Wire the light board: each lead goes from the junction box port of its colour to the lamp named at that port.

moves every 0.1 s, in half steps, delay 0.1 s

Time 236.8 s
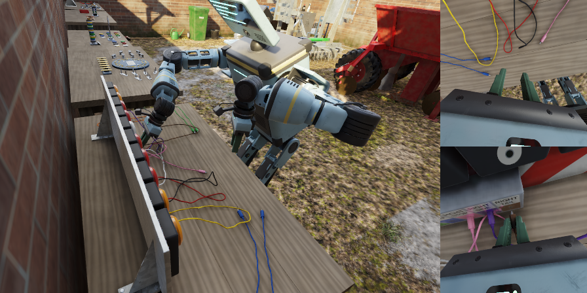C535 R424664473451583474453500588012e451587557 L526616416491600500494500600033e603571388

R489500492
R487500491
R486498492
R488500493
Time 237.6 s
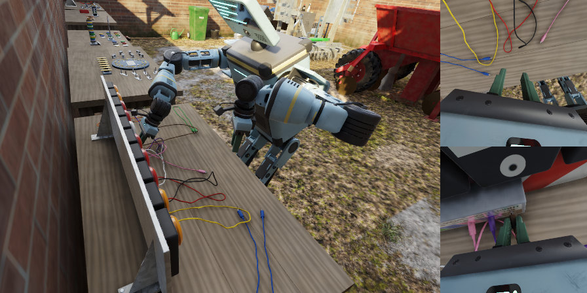C535 R421664471452584474453500588012e452588555 L526616416491600500494500600033e603571388

R482500491
R475500487
hold
R484498491
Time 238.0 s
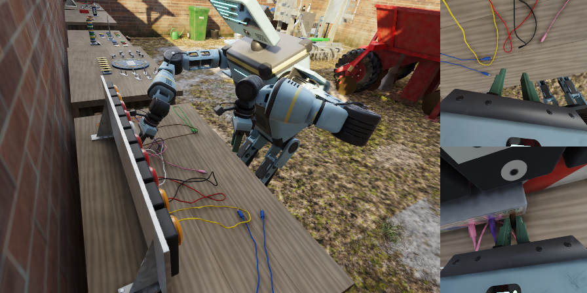C535 R420664471452584475453500588012e452588555 L527616416491600500494500600033e603571388

R495498497e500492500
R507498504
R509498505
hold
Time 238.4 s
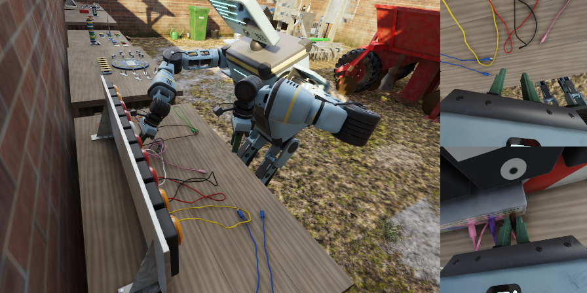C535 R420664471451583474453500588012e451587555 L526617415492600500494500600033e603571388

hold
R509498505500500500520
hold
hold
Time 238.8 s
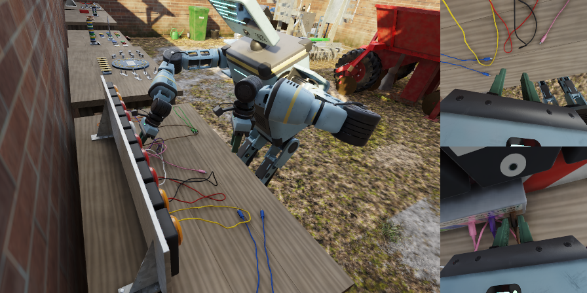C535 R422664471451583473453500588027e451587555 L526616415491600500494500600033e603571388

hold
R504484505
R516452513
R525422525503498499500
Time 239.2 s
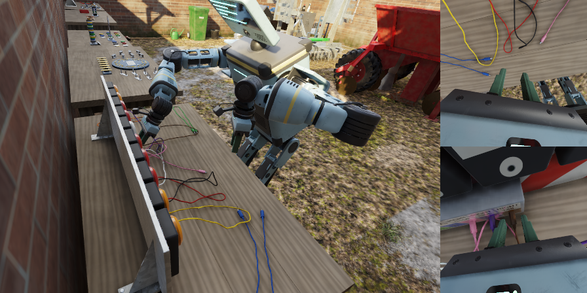C535 R423661472451583473453500588032e451586557 L526616415491600500494500600033e603571388

R527402539504498497500
R523400558506496494500
R513408577508492489500
R502426594512486486500
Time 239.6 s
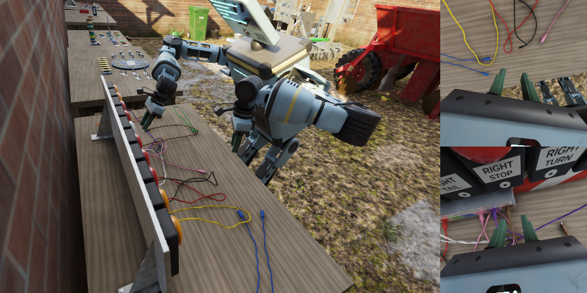C535 R428640483454585474450499587032e449573567 L526616415491600500494500600033e603571388

R490448608515482481500
R479476611516482479500e508482604
R472502612514480478500e511498597
R474522599510484481500
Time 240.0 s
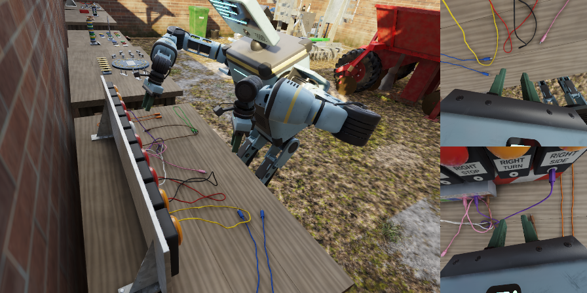C535 R425631506469592478439498580032e449565590 L526616416491600500494500600033e603571388

R479534577507490488500
R490532549506494494500
R496514520
hold
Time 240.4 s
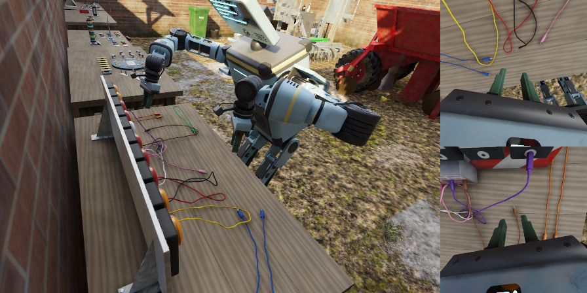C535 R422637521478596480434500575032e452569604 L526616416491600500494500600033e603571388

hold
hold
hold
R500500500500500500468
hold
